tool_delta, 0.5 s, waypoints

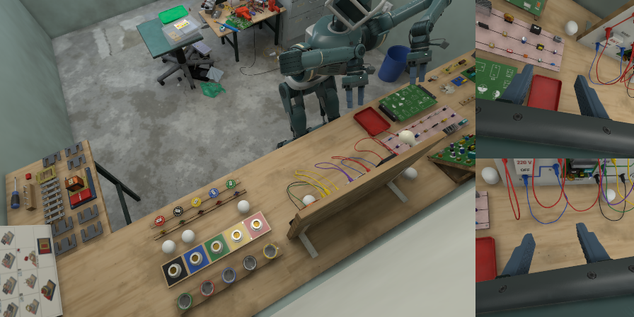R 446 861 719, 10 72 -69, -84 -31 -45, 60. L 740 860 834, 9 74 -67, -84 -30 -44, 60. Base. Camera 1145, -7 88 48, 100 8 0

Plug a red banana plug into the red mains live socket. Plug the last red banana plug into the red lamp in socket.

done
